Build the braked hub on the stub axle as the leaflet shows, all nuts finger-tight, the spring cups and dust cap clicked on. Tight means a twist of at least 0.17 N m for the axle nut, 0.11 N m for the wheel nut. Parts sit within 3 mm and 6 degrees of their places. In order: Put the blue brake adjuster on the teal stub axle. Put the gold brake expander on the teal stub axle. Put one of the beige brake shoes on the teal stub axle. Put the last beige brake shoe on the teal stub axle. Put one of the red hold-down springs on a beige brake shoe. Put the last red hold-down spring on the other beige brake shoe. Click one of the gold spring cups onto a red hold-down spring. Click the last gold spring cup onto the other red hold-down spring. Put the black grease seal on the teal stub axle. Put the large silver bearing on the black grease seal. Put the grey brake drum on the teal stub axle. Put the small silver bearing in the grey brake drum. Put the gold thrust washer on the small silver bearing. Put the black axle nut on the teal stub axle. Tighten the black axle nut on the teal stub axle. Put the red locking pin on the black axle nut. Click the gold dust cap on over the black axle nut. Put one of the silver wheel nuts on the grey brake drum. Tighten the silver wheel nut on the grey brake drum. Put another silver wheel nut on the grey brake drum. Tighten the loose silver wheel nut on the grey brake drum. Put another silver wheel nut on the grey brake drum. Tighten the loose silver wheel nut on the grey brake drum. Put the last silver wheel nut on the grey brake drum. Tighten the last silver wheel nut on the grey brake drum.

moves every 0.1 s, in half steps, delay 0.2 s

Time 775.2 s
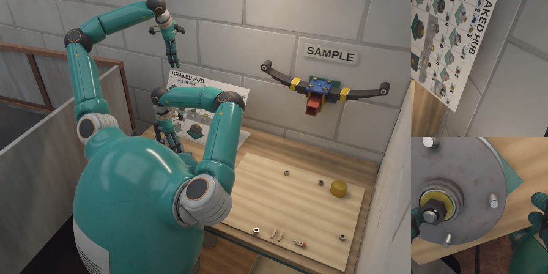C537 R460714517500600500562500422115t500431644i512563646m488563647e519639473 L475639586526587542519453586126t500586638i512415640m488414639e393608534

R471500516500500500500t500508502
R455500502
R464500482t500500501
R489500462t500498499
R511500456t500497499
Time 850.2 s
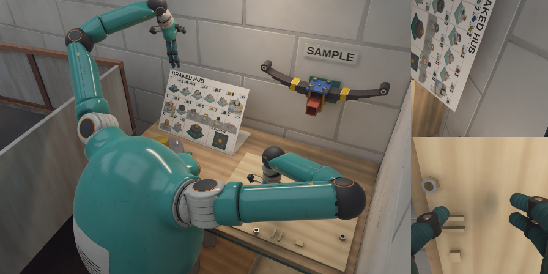C537 R550732450500600500543500590065t500458645i512540647m488541647e578648385 L475639587526587542520452586126t500586638i512415640m488414639e392608536

B491531485
B492531485
B492528487
B493523489
B495516493
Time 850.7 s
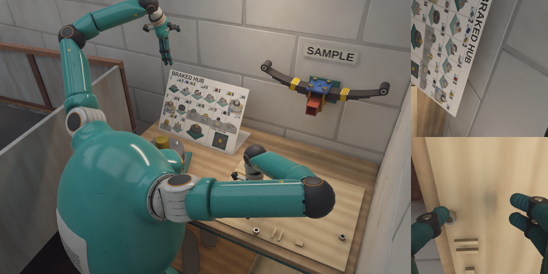C537 R536731452500600500548500588065t500458645i512540647m488541647e561648386 L468639593528587541524453585126t500586638i512415640m488414639e383608546

B498508496
hold
hold
hold
hold
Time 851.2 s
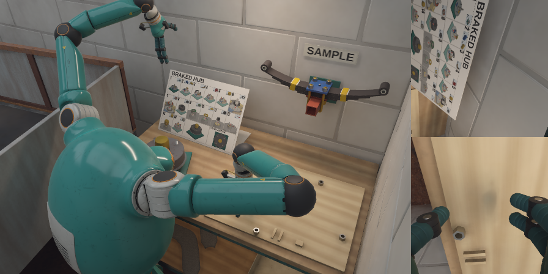C537 R529731454500600500550500587065t500458645i512540647m488541647e553648386 L464639596529587540526453584126t500586638i512415640m488414639e378608551

hold
hold
hold
R507500490500498500500t500505500i500495500m500495500
R513500477500496500500t500512500i500488500m500488500
